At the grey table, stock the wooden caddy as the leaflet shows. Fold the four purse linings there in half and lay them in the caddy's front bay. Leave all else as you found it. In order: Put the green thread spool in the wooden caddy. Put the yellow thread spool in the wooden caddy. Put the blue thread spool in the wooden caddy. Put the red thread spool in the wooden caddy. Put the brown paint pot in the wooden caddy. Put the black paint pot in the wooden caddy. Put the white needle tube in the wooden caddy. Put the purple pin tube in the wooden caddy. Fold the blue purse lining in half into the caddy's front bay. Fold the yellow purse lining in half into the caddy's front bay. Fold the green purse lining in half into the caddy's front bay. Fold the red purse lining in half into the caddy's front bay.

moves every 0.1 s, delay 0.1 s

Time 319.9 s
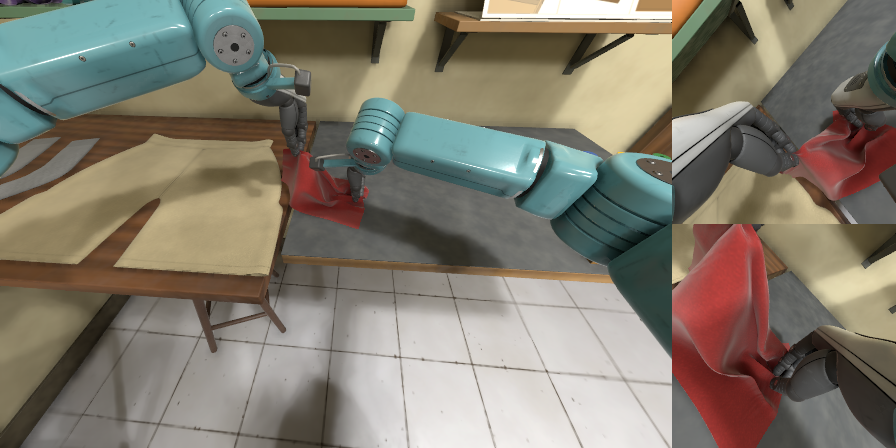C546 R513581351500600501508499600004t516539624i521559626m504558625e575536289 L482552352500600502476502403000t516460624i521446625m505447624e412517292 E504546

hold
Rt500504500i500493499m500494499
hold
Rt500505500
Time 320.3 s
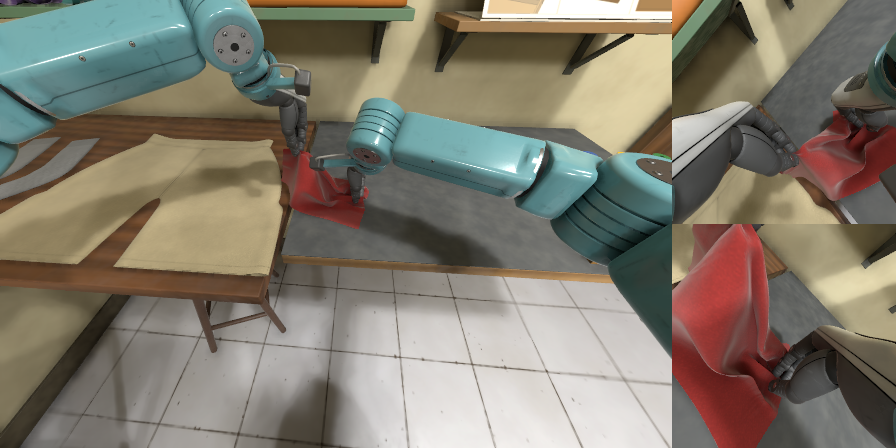C546 R513581351500600501508499600003t516537624i521555625m504555625e575536289 L482552352500600502476502403000t516460624i521446625m505447624e412517292 E504546

Rt500505499m500498499
Rt500507498
Rt500509497
Rt500510496
Rt500507497
Rt501503499
Rt501501500
hold
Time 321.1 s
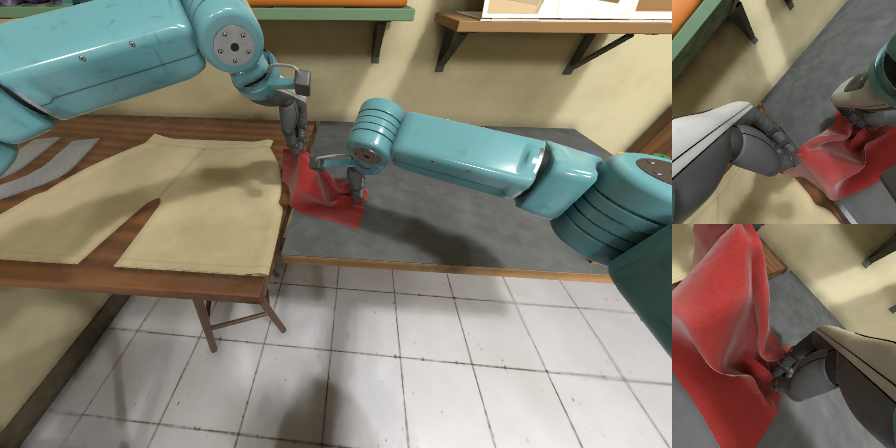C546 R513581351500600501508499600000t516540624i521553625m504553624e575536289 L482552352500600502476502403000t516460624i521446625m505447624e412517292 E504546

Rt501501500
hold
R500500500t500503499
R500499500t500504499
R501496500t500502499
R501494500t501501500
R501492500
R500492500
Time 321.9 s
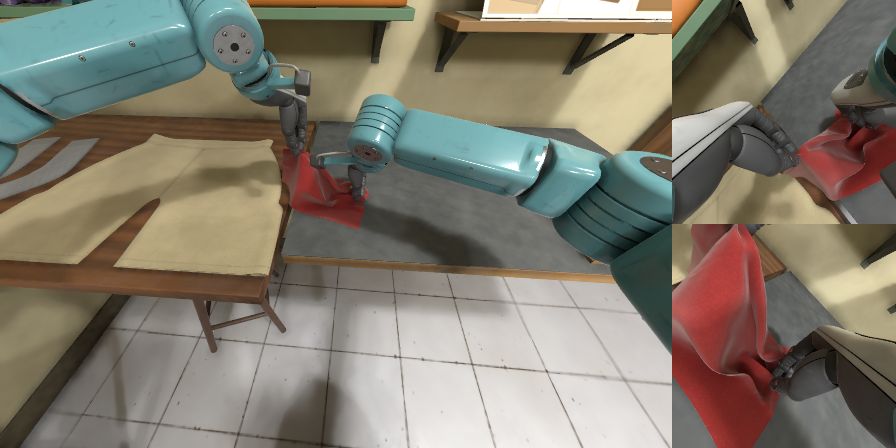C546 R513579351500600501508499600000t516540624i521554625m504553624e575536289 L482552352500600502476502403000t516460624i521446625m505447624e412517292 E504546

R500491500
R501491500
R501491500
R501492500
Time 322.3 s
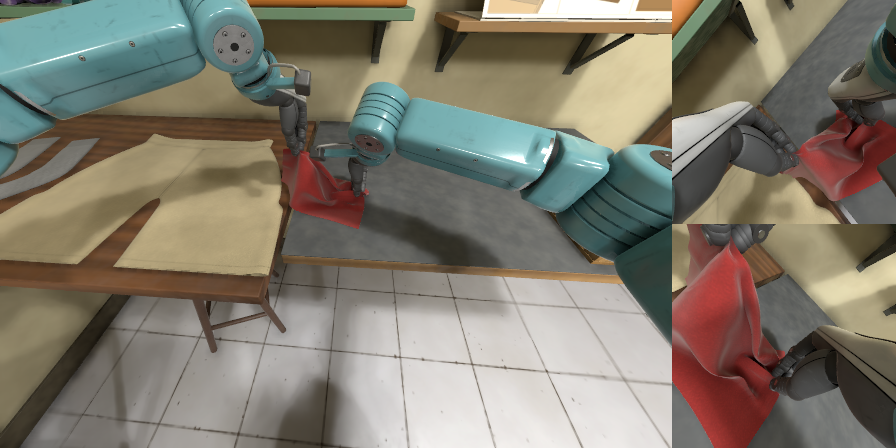C546 R513576351500600501508499600000t516540624i521554625m504552624e575534289 L482552352500600502476502403000t516460624i521446625m505447624e412517292 E504546

R500495500
hold
R500499500
hold
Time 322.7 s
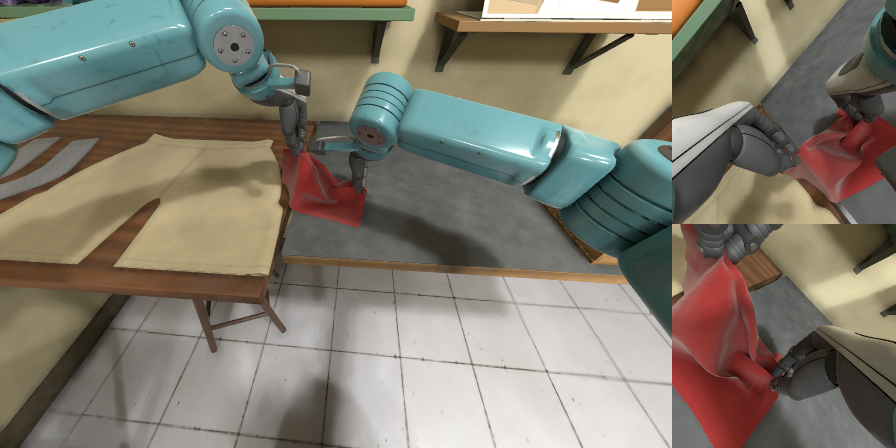C546 R514574351500600501508499600000t516540624i521554625m504552624e575533289 L482552352500600502476502403000t516460624i521446625m505447624e412517292 E504546

hold
R503497500 L501500500
R505494500 L502499500500499500500
R508491499 L502497500500498500500
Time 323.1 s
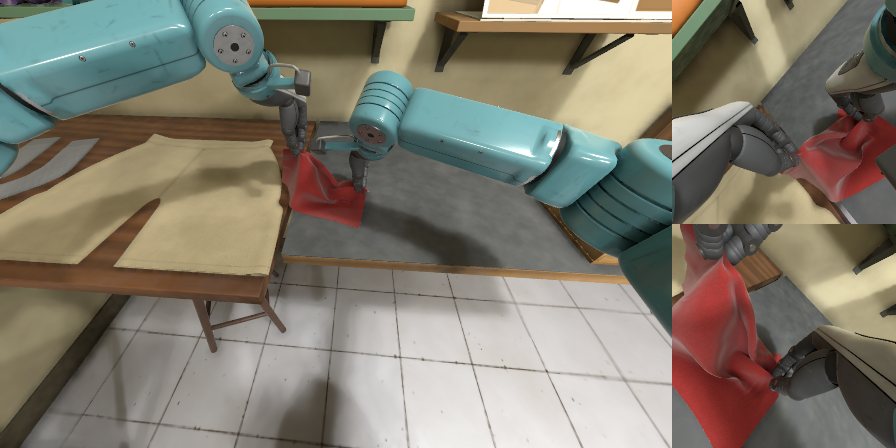C546 R514573351500600501508499600000t516540624i521554625m504552624e576533289 L482552352500600502476502403000t516460624i521446625m505447624e412517292 E504546

R509489499 L502496500500497500500
R510488499 L502496499500497500500
R510488499e509491497 L503496499500497500500
R510488499501501500500 L503495500500498500500
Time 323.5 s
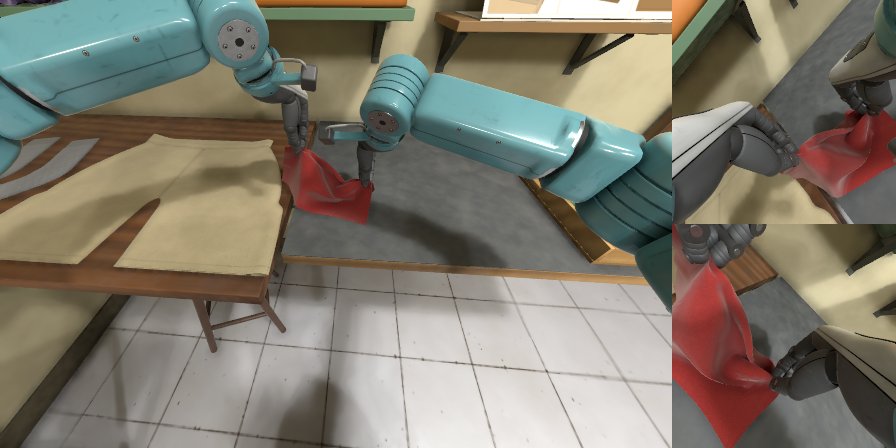C546 R517569350500600501508499600000t516540624i521554625m504552624e579531288 L483550352500600502479502402000t516460624i521446625m505447624e414516292 E504546

R509487498 L502494500500498500500
R509487498 L502494500500497500500
R510487499 L503495499501497500500
R510487499 L504495499501498500500
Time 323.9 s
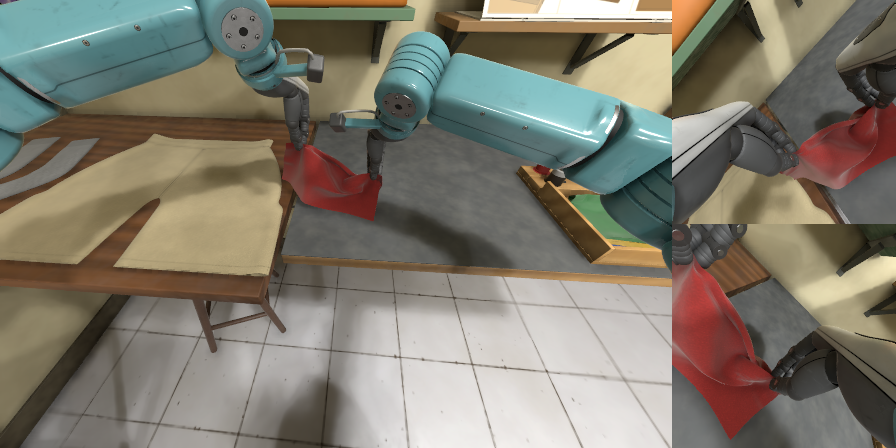C546 R522563350500600502508498600000t516540624i521554625m504552624e582528287 L484548352500600502483502402000t516460624i521446625m505447624e416515292 E504546

R510487498 L503495499501498500500
R509487498 L502494500
R509486499501500500500 L503494500500498500500
R509486499 L503494500500498499500
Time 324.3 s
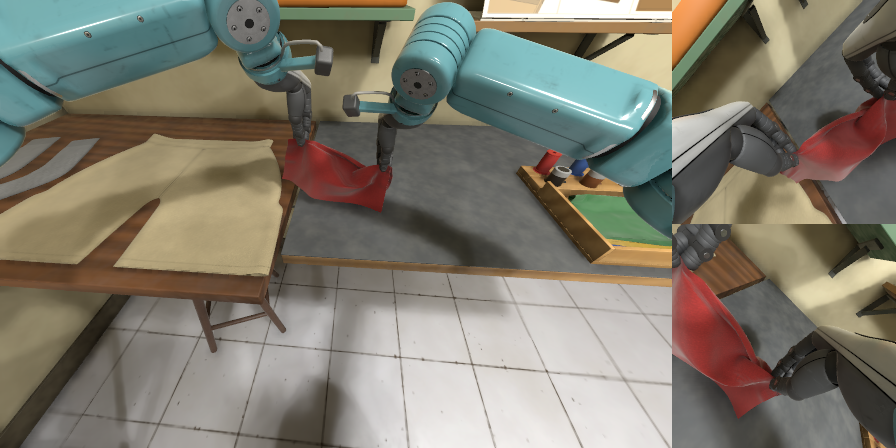C546 R526558349500600502508498600000t516540624i521554625m504552624e585525286 L485546352500600503486503401000t516460624i521446625m505447624e417513293 E504546

R510486498 L504494499
R510486498 L503494499501499500500
R509486498 L503494500
R509486499501500499500 L503494500501498500500
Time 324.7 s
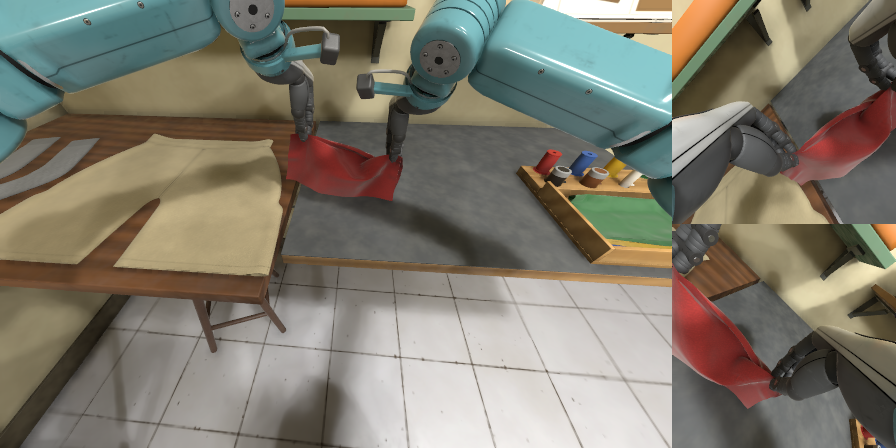C546 R530552348500600503508497600000t516540624i521554625m504552624e588523284 L486543351501600504488504401000t516460624i521446625m505447624e419512293 E504546

R509486499 L503493500
R509486499501500500500e507491495 L504493499501499500500
R508486499 L504493499501499500500e504494499
R508485499501500500500 L504493500e505493499
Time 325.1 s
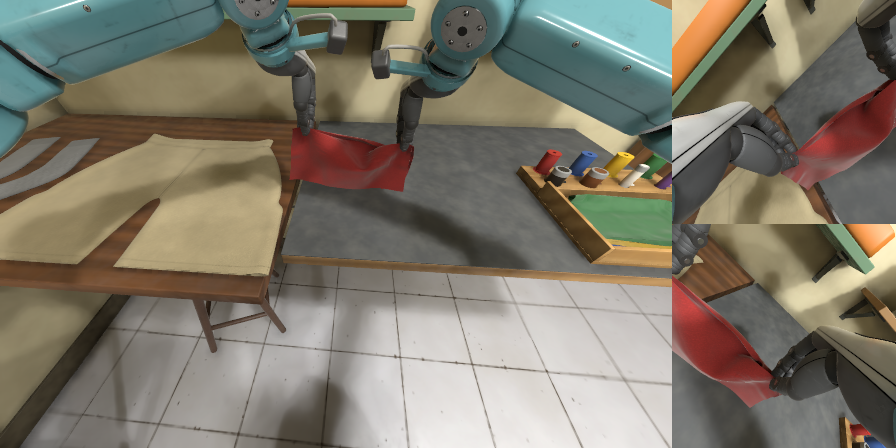C546 R533546348500600504508496600000t516540624i521554625m504552624e590520283 L488540351501600505490505401000t516460624i521446625m505447624e420511293 E504546

R508485498501500500500 L503493500501499500500
R508486499501500500500 L503495500
R508485499502500500500 L504493500501499500500
R507487499 L503493499
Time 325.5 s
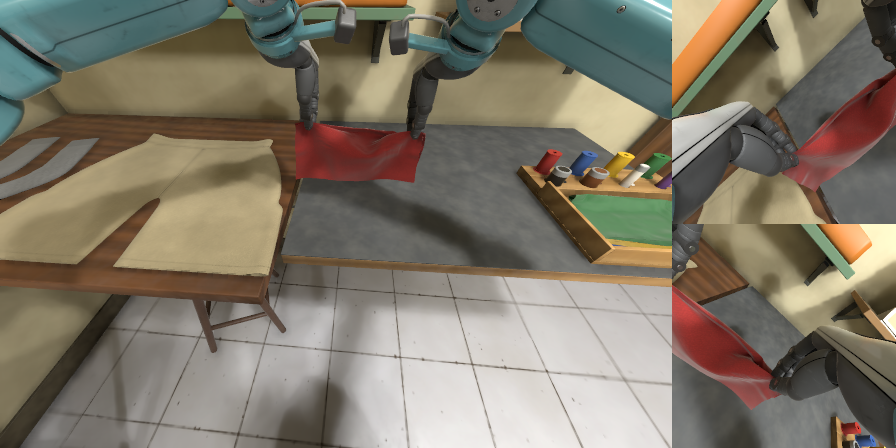C546 R537540347500600505508495600000t516540624i521554625m504552624e592517281 L489538351501600506491506401000t516460624i521446625m505447624e422508292 E504546

R505491499 L503495499
R502496500 L501498500
hold
R500500500
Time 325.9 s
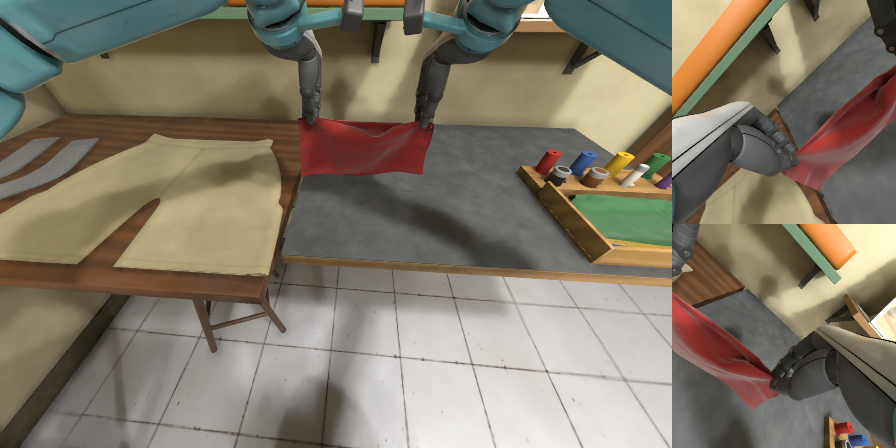C546 R539536347500600507508493599000t516540624i521553625m504552624e593516280 L490536351501600506492507401000t516460624i521446625m505447624e423507292 E504546

hold
hold
hold
hold
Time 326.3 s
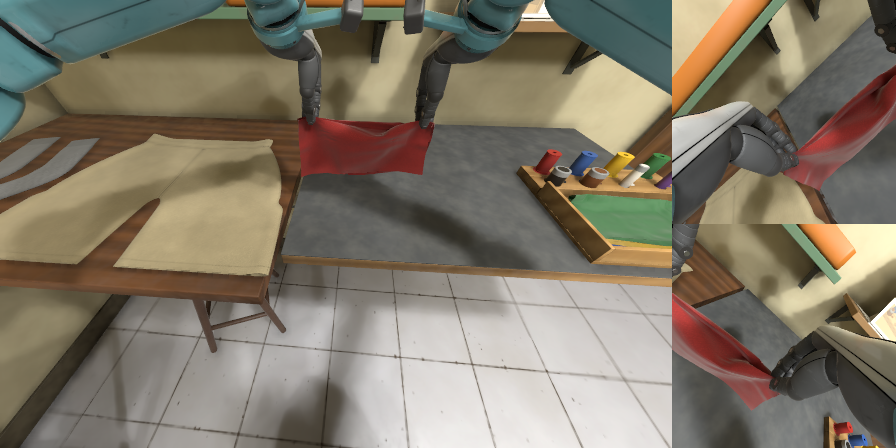C546 R539536347500600507508493599000t516540624i521553625m504552624e593516280 L490536351501600507492507401000t516460624i521446625m505447624e423507292 E504546

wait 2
B500498500
B500493500
B500485500
B501477500
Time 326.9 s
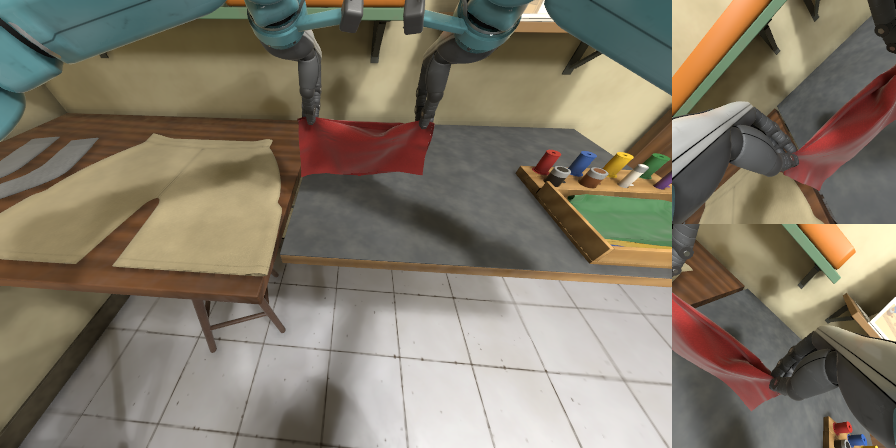C546 R539536347500600507508493599000t516540624i521553625m504552624e593516280 L490536351501600506492507401000t516460624i521446625m505447624e424507292 E504546

B501470500
B501464500
B501457500
B501451500
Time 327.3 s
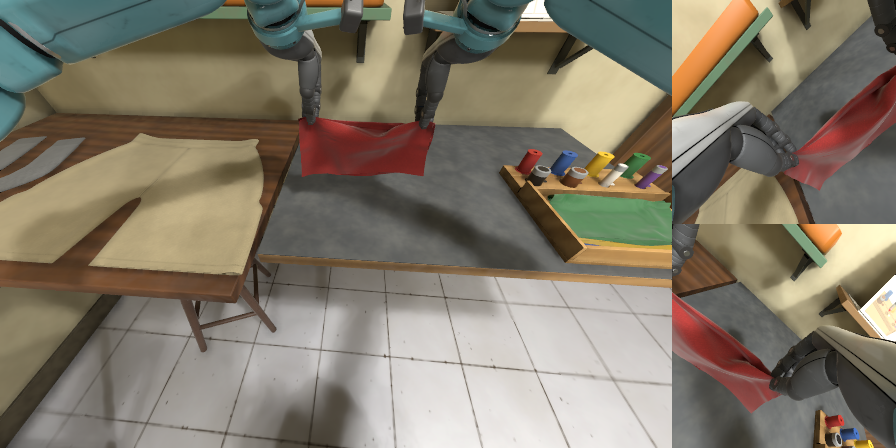C546 R539536347500600507508493599000t516540624i521553625m504552624e593516280 L490536351501600506492507401000t516460624i521446625m505447624e424507292 E504546

B501446501
B502442501
B502438500
B502434500
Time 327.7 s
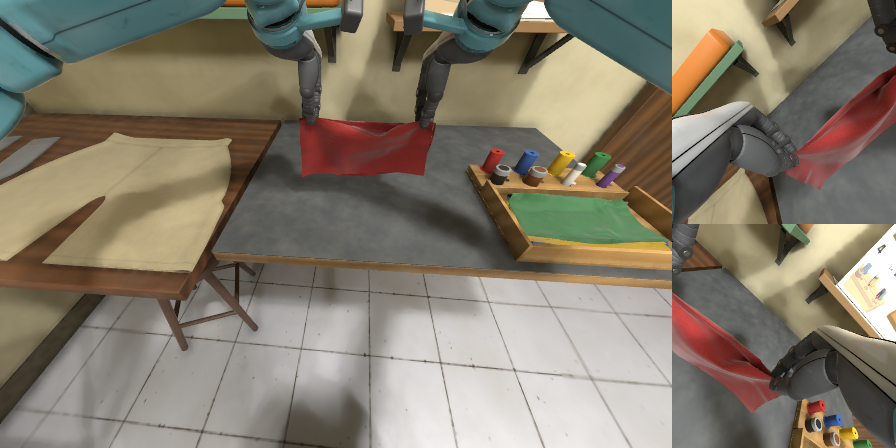C546 R539536347500600507508493599000t516540624i521553625m504552624e596516280 L490536351501600507492507401000t516460624i521446625m505447624e427507292 E504546

B502431500
B502430500
B501430500
B501429501
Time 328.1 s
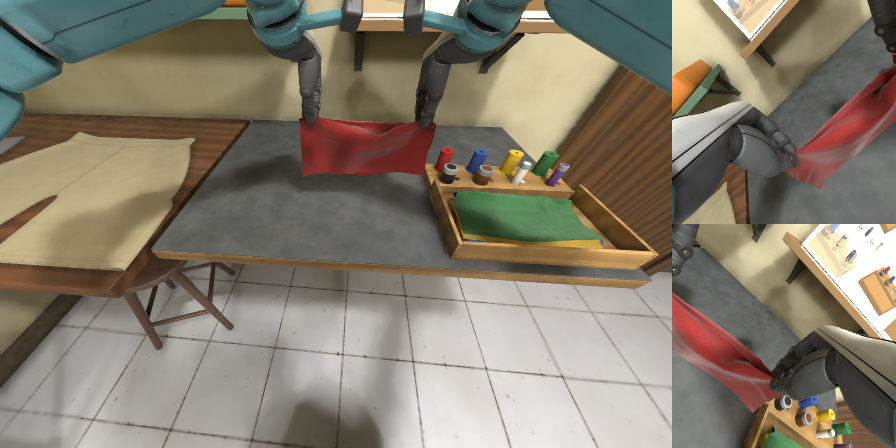C546 R539536347500600507508493599000t516540624i521553625m504552624e593516280 L490536351501600507492507401000t516460624i521446625m505447624e423507292 E504546

B502430501
B502432500
B502435500
B502438500
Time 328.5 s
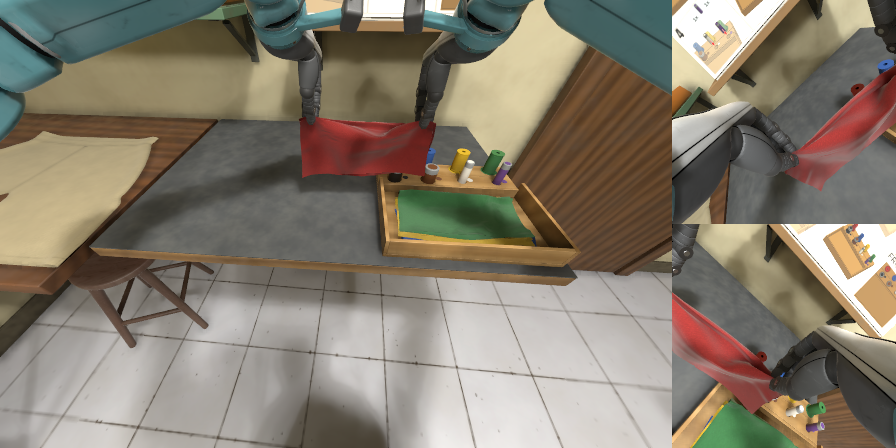C546 R539536347500600507508493599000t516540624i521553625m504552624e593516280 L490536351501600506492507401000t516460624i521446625m505447624e423507292 E504546

B501441500
B501446500
B501452501
B501458501
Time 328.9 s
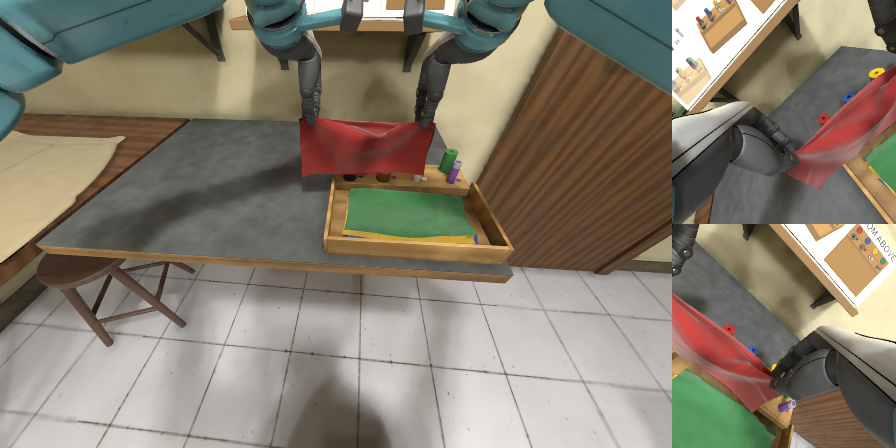C546 R539536347500600507508493599000t516540624i521553625m504552624e593516280 L490536351501600507492507401000t516460624i521446625m505447624e423507292 E504546

B501464500
B501471500
B501478500
B500486500
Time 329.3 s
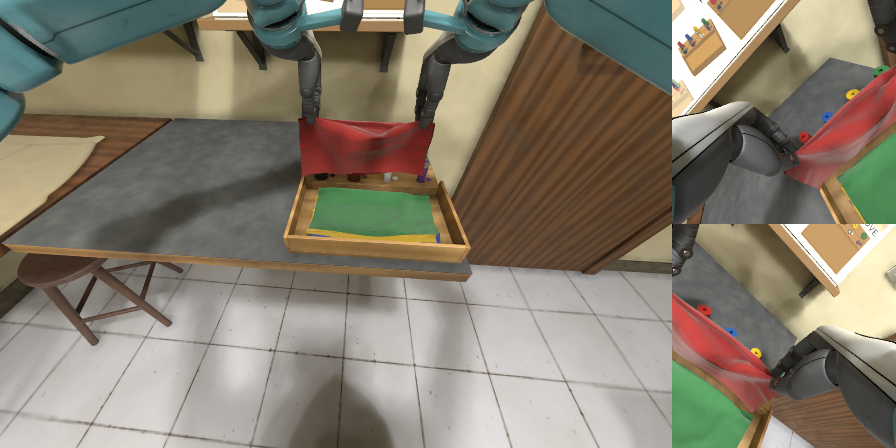C546 R539536347500600507508493599000t516540624i521553625m504552624e593516280 L490536351501600507492507401000t516460624i521446625m505447624e423507292 E504546

B500494500
hold
hold
hold
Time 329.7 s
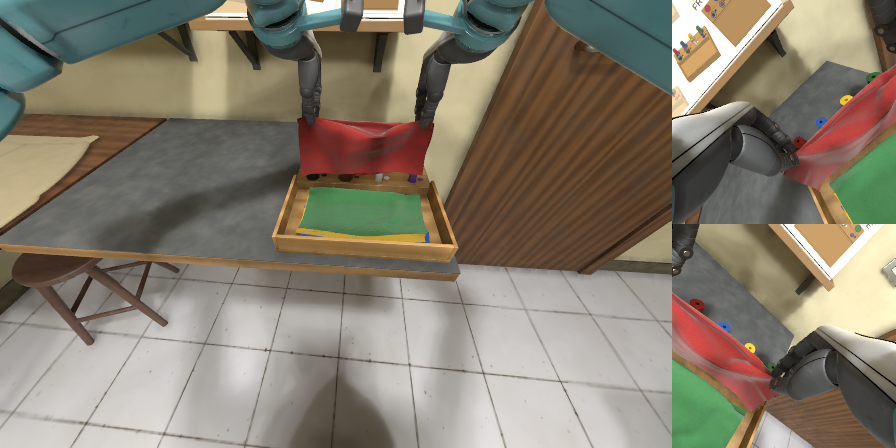C546 R539536347500600507508493599000t516540624i521553625m504552624e593516280 L490536351501600507492507401000t516460624i521446625m505447624e423507292 E504546

hold
hold
hold
hold
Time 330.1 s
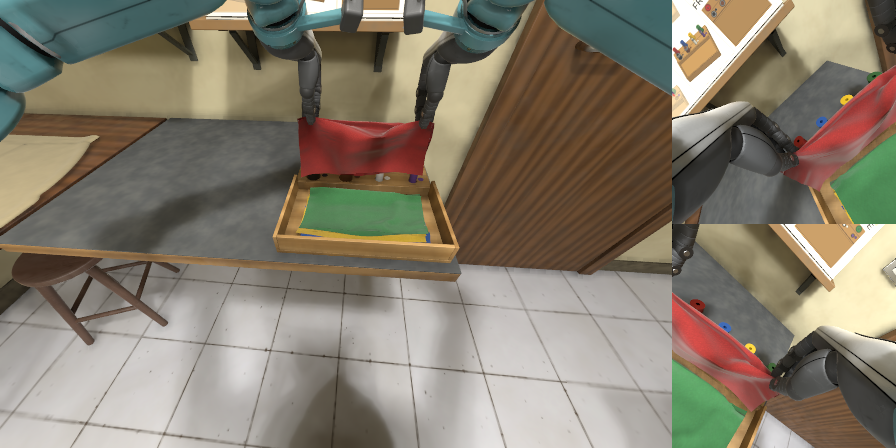C546 R539536347500600507508493599000t516540624i521553625m504552624e593516280 L490536351501600507492507401000t516460624i521446625m505447624e423507292 E504546

hold
R500501500
R502504501499500500500 L503504502498500500500
R505509503497500500500 L506508505496500501500
R507513504496500500500 L508511507495500501500
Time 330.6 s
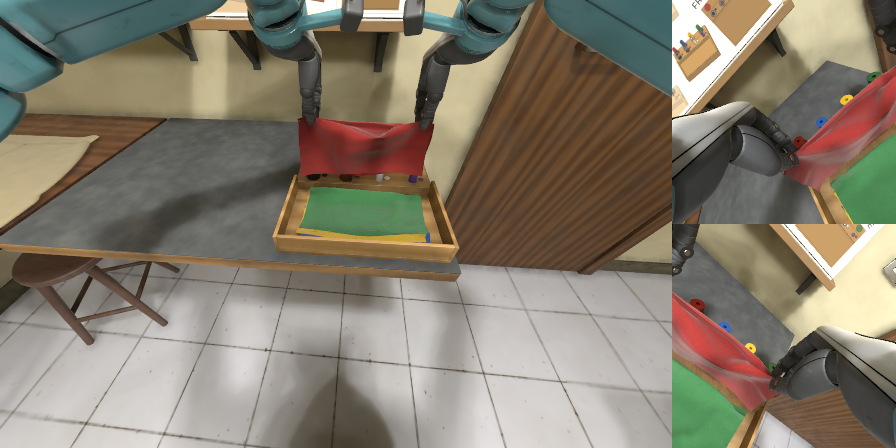C546 R539536347500600506508494599000t516540624i521553625m504552624e593516280 L491536351501600506492506400000t516460624i521446625m505447624e424508293 E504546

R506515505496500500500 L507512507496500500500
R504515505496500500500 L505513506496500500500
R503515504496500500500 L502514506497500500500
R502514504497500500500 L501514503
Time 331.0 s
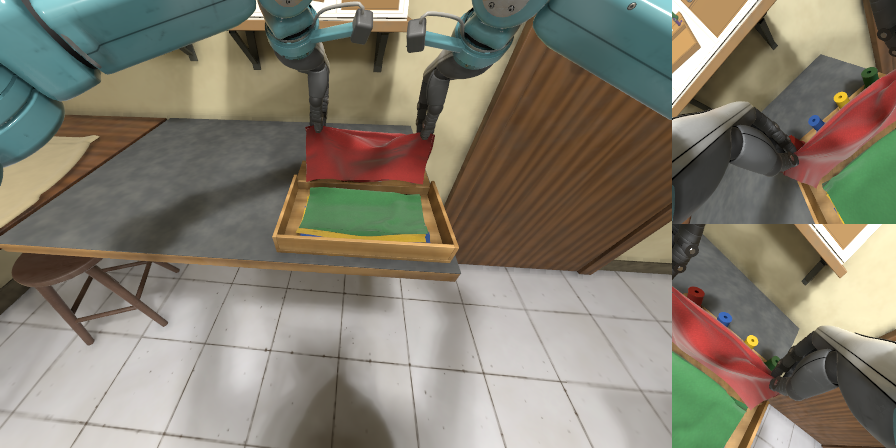C546 R541542349500600500508500600000t516540624i521554625m504552624e593519281 L493541354500600499492499400000t516460624i521446625m505447624e429510294 E504546

R501514503 L500513500
R501513499501500500500 L500512495502500500500
R501512495503500500500 L500510491504500500500
R500511491504500500500 L499509488505500500500
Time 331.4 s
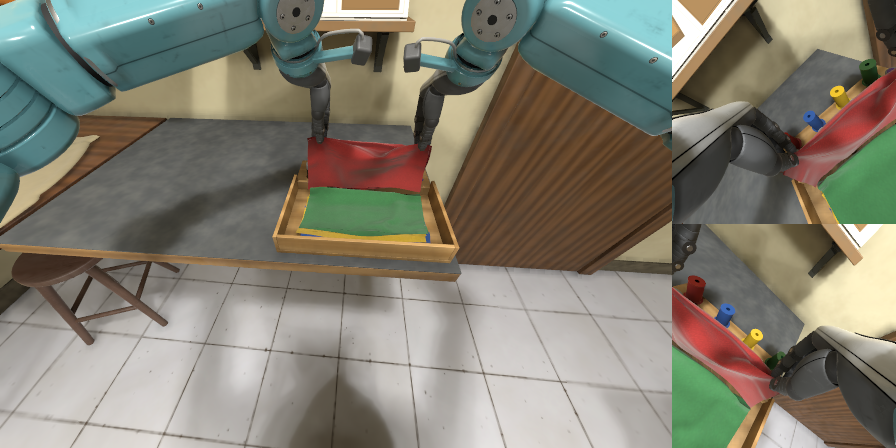C546 R542548350500600498508502600000t516540624i521554625m504552624e594522281 L494547354500600499492499400000t516460624i521446625m505447624e428513295 E504546

R499509489505500500500 L498508487505500500500
R498508487505500500500 L498508487504500499500
R499508487504500500500 L498508487504500499500e489499497
R499508487503500500500 L498508488503500500500
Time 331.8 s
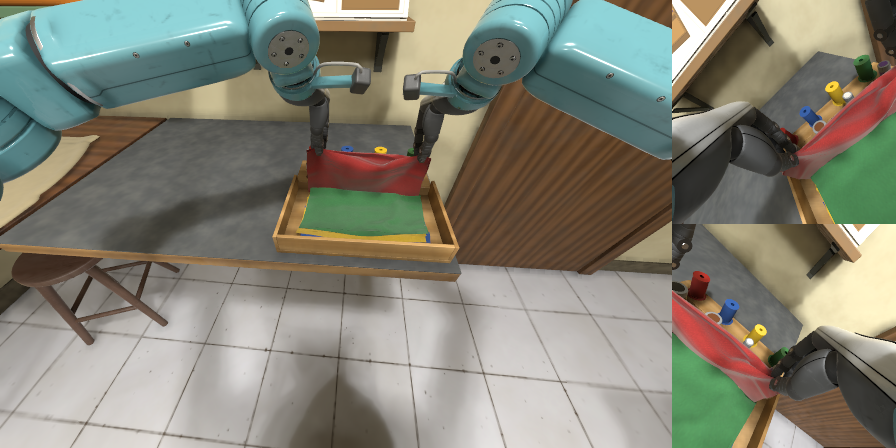C546 R542552346500600504508496600000t516540624i521554625m504552624e599525279 L493550350500600505492505400000t516460624i521446625m505447624e423514294 E504546

R499507487503500500500e508501495 L499507488503500500500
R499508487503500499500 L498508488503500500500
R499508488503500499500 L498509488503500500500
R499509488503500500500 L499510489502500500500
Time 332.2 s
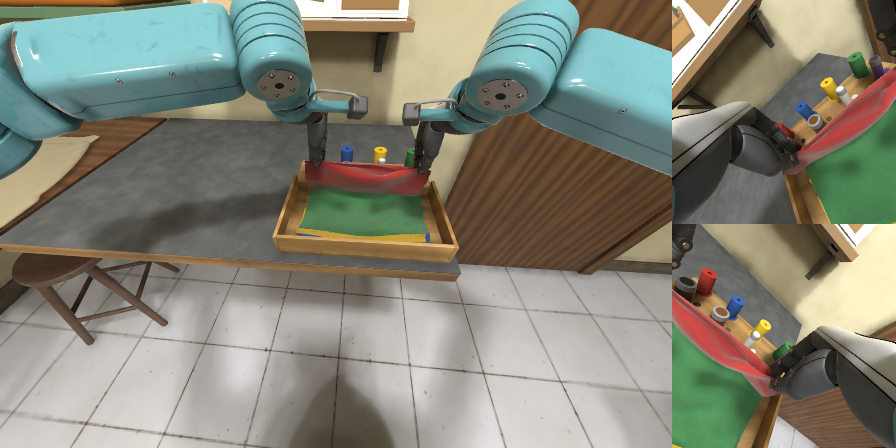C546 R541555341500600509508491599000t516540624i521553625m504552624e602526277 L492553345501599510492510401000t516460624i521446625m505447624e419514294 E504546

R499510489502500500500 L499510490502500500500
R499510489502500500500 L499510490502500500500
R499510489502500500500 L499510490
R499510489502500500500 L499510490501500500500
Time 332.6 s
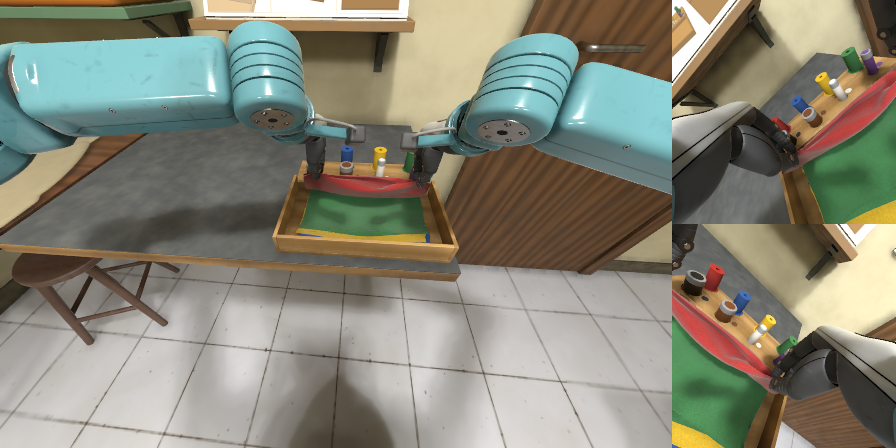C546 R541559336501599513508487599000t516540624i521553625m504552624e605529276 L492557340501599514492514401000t516460624i521446625m505447624e417516293 E504546

R499510489 L499511490502500500500
R499509489502500500500 L498511490
R499509489 L499510489501500500500
R499510490501500499500 L499509489501500500500
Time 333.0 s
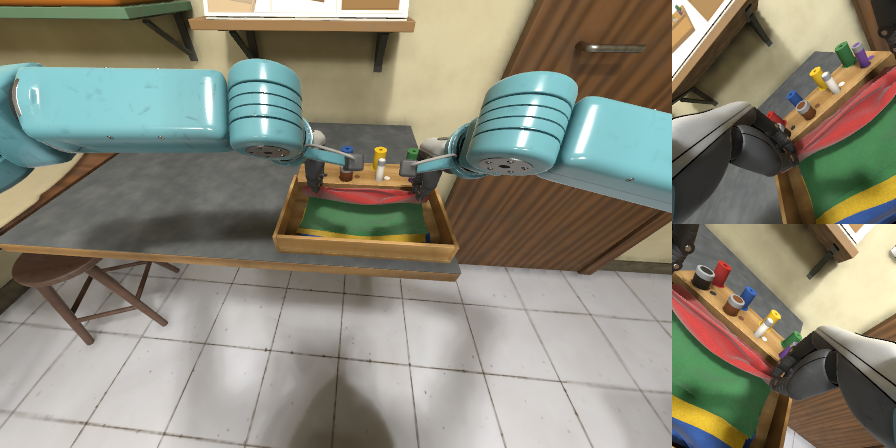C546 R540563331501599517508483598000t516540624i521553625m504552624e607531274 L491562335501599517492517402000t516460624i521446625m505447624e415518293 E504546

R499510490501500499500 L499510490502500500500
R500509492 L499509492
R500506493501500500500 L499507494
R500503496e501498499
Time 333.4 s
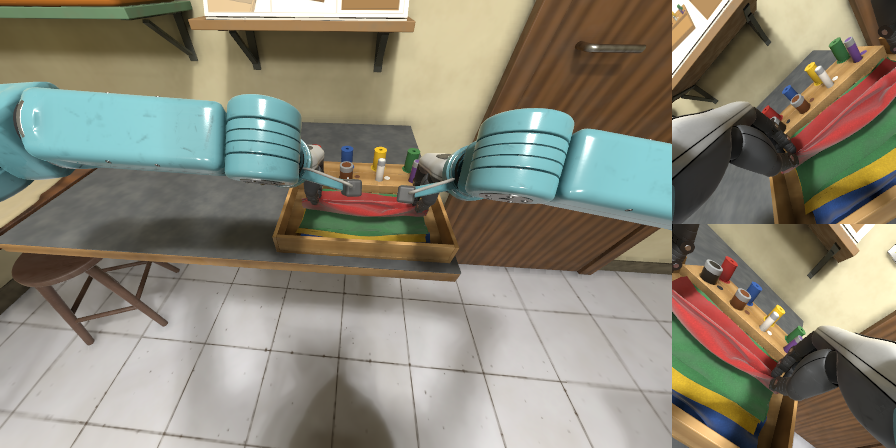C546 R540567327502598519508481598000t516540624i521553625m504552624e608533274 L491566331501598519492519402000t516460624i521446625m505447624e415520293 E504546

L500501499e498496499
hold
hold
L500500500500500500500
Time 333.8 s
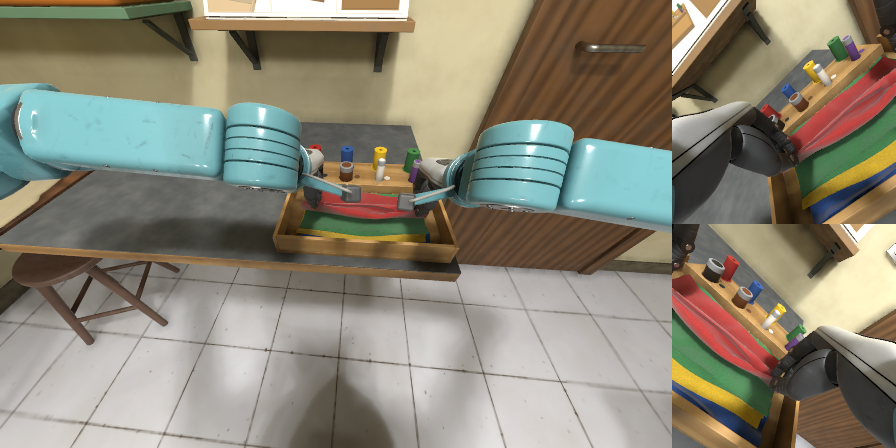C546 R540568326502598519508481598000t516540624i521553625m504552624e608533273 L491567331501598519492519402000t516460624i521446625m505447624e414520293 E504546

hold
R500501499 L500501499
R500503497499500500500 L499503496499500500500
R500505495498500500500 L498505494
R499505493498500501500 L498506493498500500500
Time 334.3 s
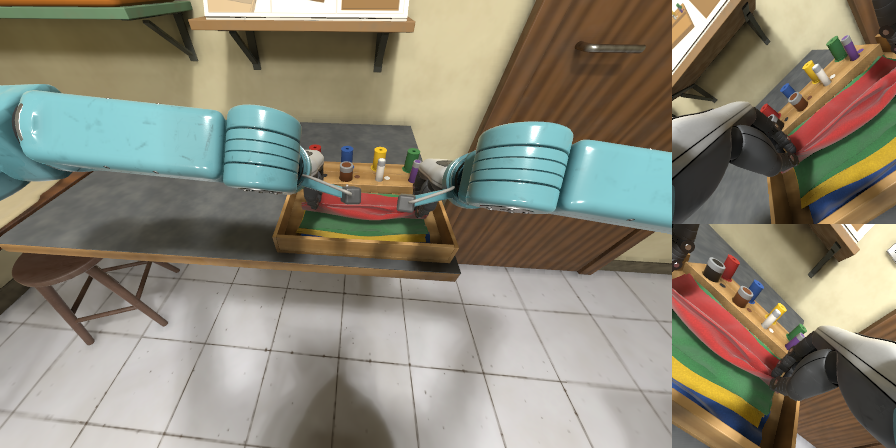C546 R540569326502598519508481598000t516540624i521553625m504552624e608533273 L491567330501598518492519402000t516460624i521446625m505447624e414520293 E504546

R499505491497500501500 L499507492497500500500
R499505490496500500500 L499507491496500500500
R499505490495500500500 L499506490496500500500
R499504490494500500500 L498506489495500501500
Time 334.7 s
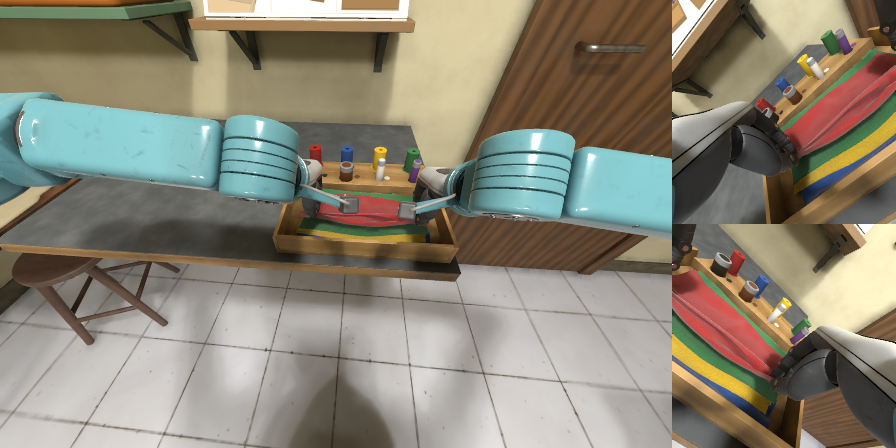C546 R540571322501599514508486599000t516540624i521553625m504552624e609534273 L490570326501599515492515401000t516460624i521446625m505447624e413521293 E504546

R499505491495500501500 L498506490494500501500
R499506494496500501500 L499507494
R500507497 L500507497498500500500
R500506500 L500507499
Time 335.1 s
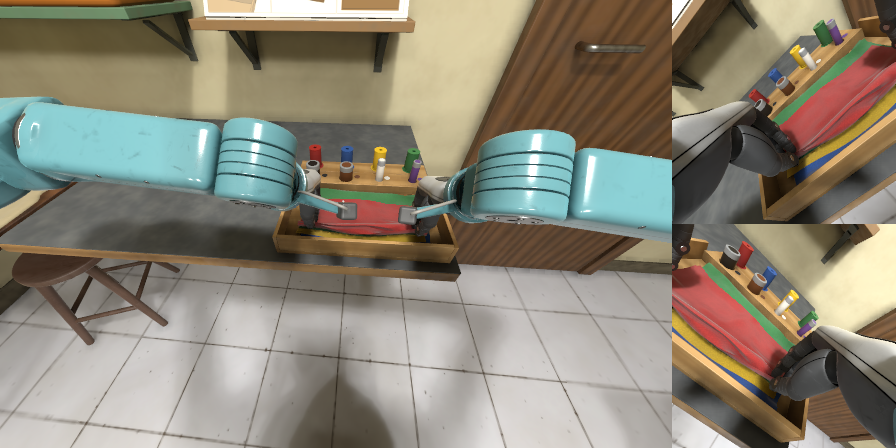C546 R539573318500600507508493599000t516540624i521554625m504552624e609535273 L489573323501600508492508401000t516460624i521446625m505447624e413522293 E504546

R500505500 L500506500
R500503500 L500503500
hold
hold
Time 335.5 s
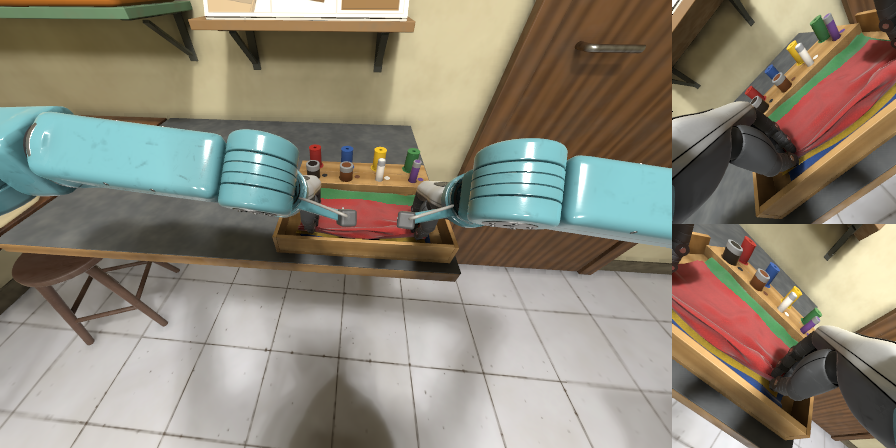C546 R539575318500600507508493599000t516540624i521553625m504552624e609536273 L489575322501600507491507401000t516460624i521446625m505447624e413523294 E504546

hold
hold
hold
L499500500
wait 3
R500501501t499493500i500507500m500507501 L500501501t498507500i500493500m500493501
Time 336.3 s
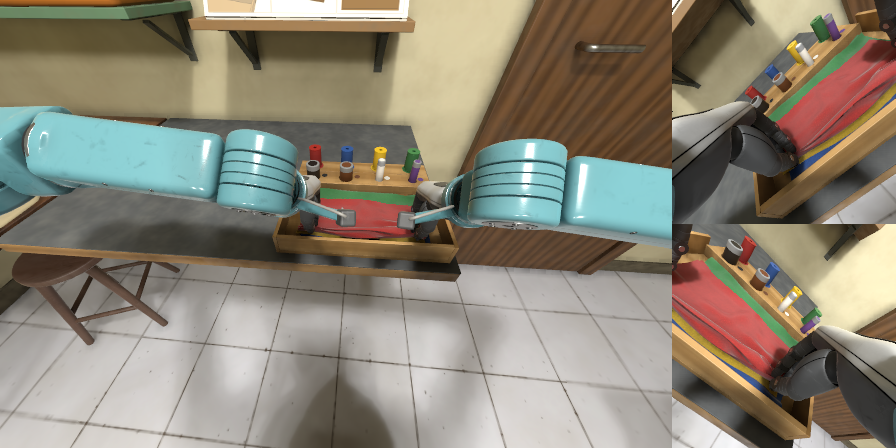C546 R539575318500600507508493599000t516540624i521553625m504552624e609536273 L489575322501600507491507401000t516460624i521446625m505447624e413523294 E504546

R500503501t499490500i499511500m500509501 L500503501t498510500i500490500m500491501
Ri500509500m500508501
Rt500496500i500503501 Lt500504500i500497501
Rt500499500 Lt501500500
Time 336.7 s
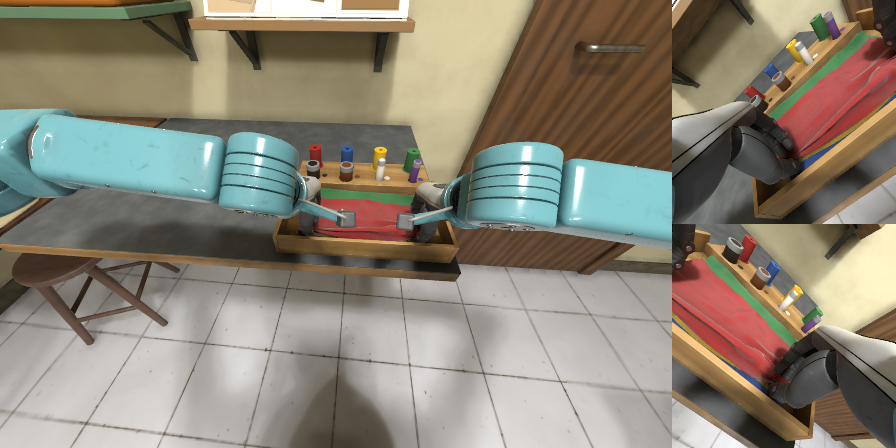C546 R539576318500600507508493599016t515531624i521563625m504561625e609536273 L489576322501600507492507401016t515469624i521437625m505439625e413524294 E504546

Rt500501500i500499500 Lt500499500
Lt500499500
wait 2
R500497500 L500497500
R500494500500500499500 L501494500499500500500
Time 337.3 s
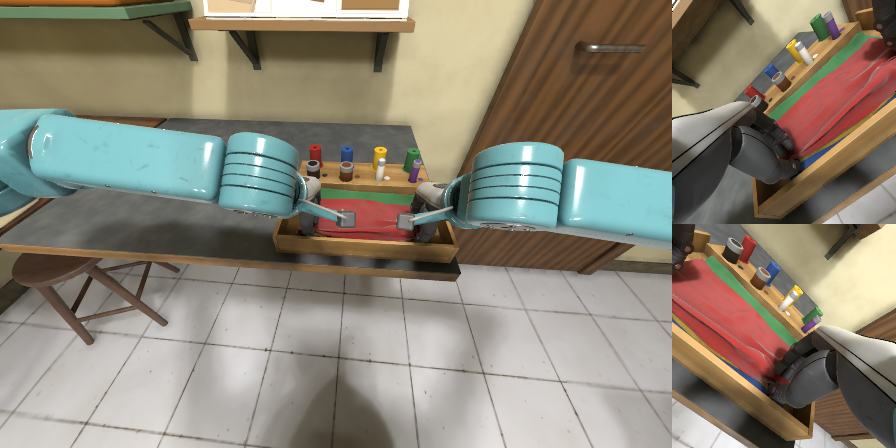C546 R539576318500600507508493599015t515532624i521562625m504562625e609536273 L489576322501600507491507401015t515468624i521438626m505438625e413524294 E504546

R500489500 L501489501
R500486501499500500500 L501486501498500500500
R500483502498500500500 L500483502e501489498
R500481503498500500500 L500481504498500500500e501485497
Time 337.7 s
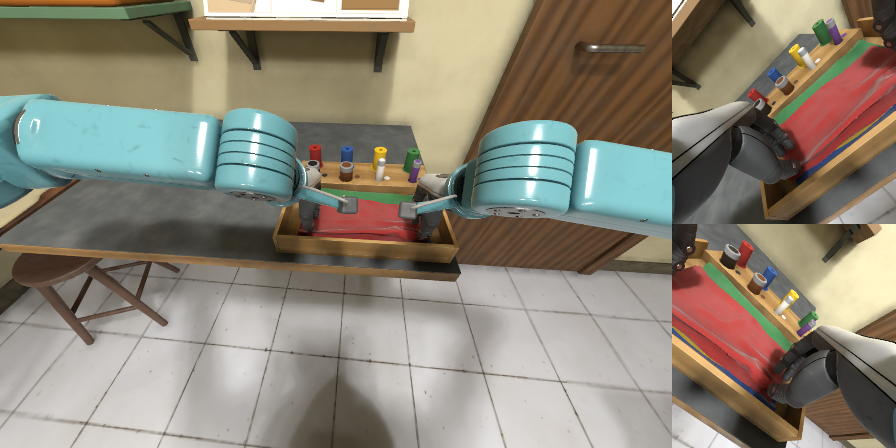C546 R539571318501600506508494599015t515532624i521562625m504562625e608534273 L489571323501600505491505401015t515468624i521438626m505438625e413522293 E504546

R501477506497500500500 L501477507497500500500e503487498
R501474510497500500500e496483502 L501475510497500500500e503489498
R501477511497500500500 L501477511497500500500
R500481509498500500500 L500481509498500500500
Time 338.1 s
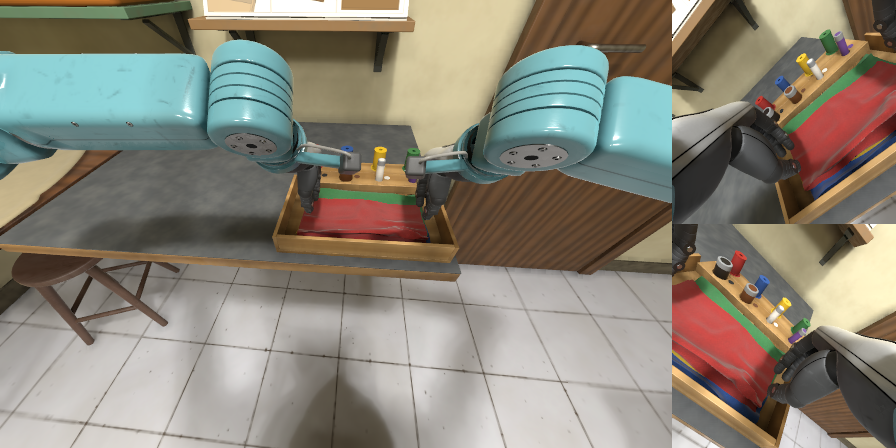C546 R540561321501600502508498600015t515532624i521562625m504562625e607529274 L490561326500600501492501400015t515468624i521438626m505438625e414517292 E504546

R501490505 L500490505
L500497502
hold
hold
R500497500t500494500i500506500m500506500 L497496500t500505500i500495499m500494500
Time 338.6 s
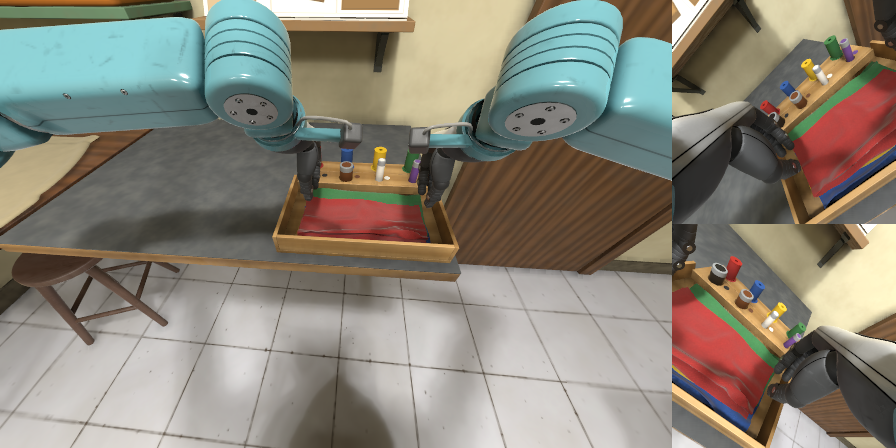C546 R540558323501600500508499600015t515532624i521562625m504562625e606526275 L490558327500600500492500400015t515468624i521438626m505438625e415515292 E504546

R501494500t500489500i500511500m500511500 L493493500t500511500i500490499m500489500
R502491500499500501500t500484500i500515500m500514500 L489491500t500516500i500485500m500486500
R505491500t500483500i500517500m500515500 L485490501499500501500t500517500i500483500m500485500
R507492500t500482500i500517500m500517500 L481491502t500518500i500483500m500483500
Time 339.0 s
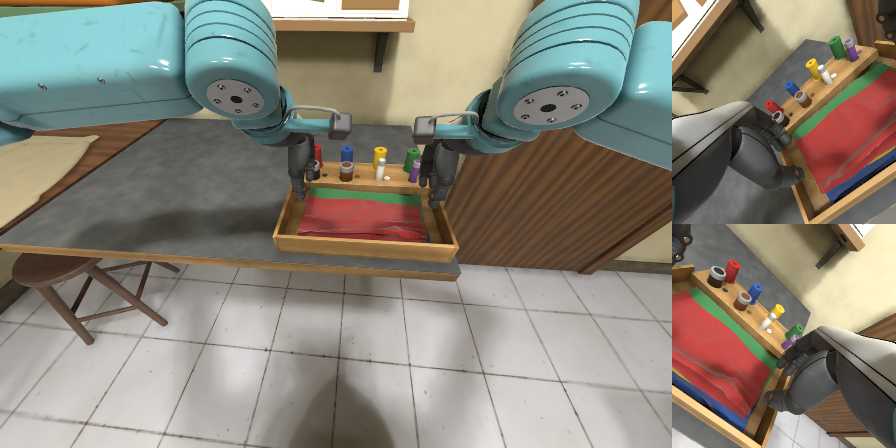C546 R541555323500600500508500600041t515519625i521575625m504575625e606525274 L486555327500600500491500400041t515481625i521425625m504426625e412514291 E504546

R509492499t500482500i500518500m500519500 L478492502t500518500i500483500m500482500
R511493499t500482500i500517500m500519500 L475493502t500517500i500485500m500482500
R514493499t501486499i500513500m500517500 L474494502t500517498i500484499m500482500
R514495499t500490498m500511500 L476496502i500489499e480500488
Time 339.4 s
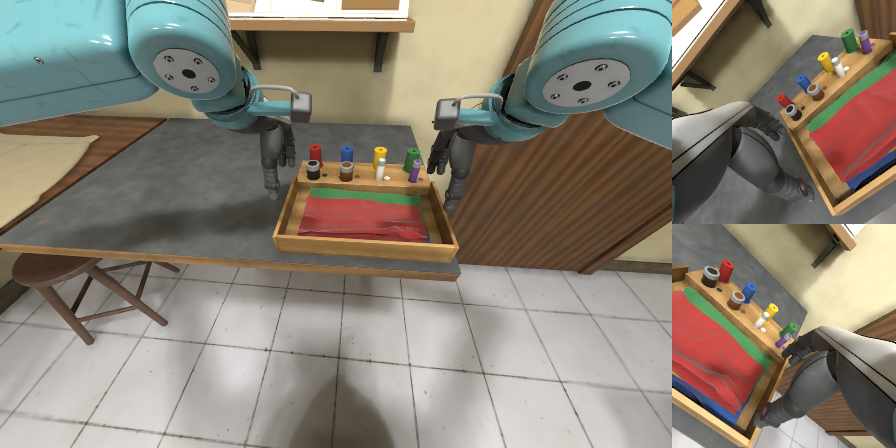C546 R545552323500600500508500600088t515495625i521599626m504598626e608524272 L477551328500600500492499400086t515504625i521403626m504403625e405514288 E504546

R511497499i500505499 L481498502i500494499
R506499500 L489499501
R502499500
hold
